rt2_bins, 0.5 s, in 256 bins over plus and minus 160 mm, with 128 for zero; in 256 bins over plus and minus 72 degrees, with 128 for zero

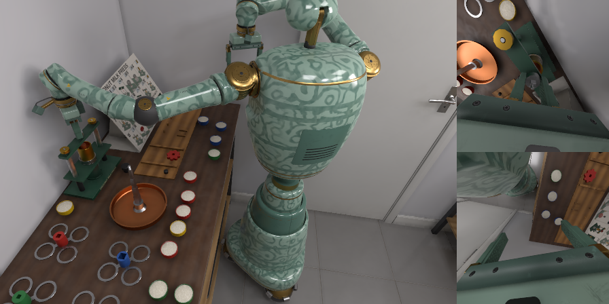R 236 159 374, 0 -2 -100, 0 100 -2, 110. L 133 796 227, -1 -1 -100, 95 30 -1, 28. Base. Camera -792 538 892, 71 -23 -67, -28 -96 4

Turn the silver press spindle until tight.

0 128 128 128 128 128 128 0 128 128 128 128 128 132 156 128 128 128
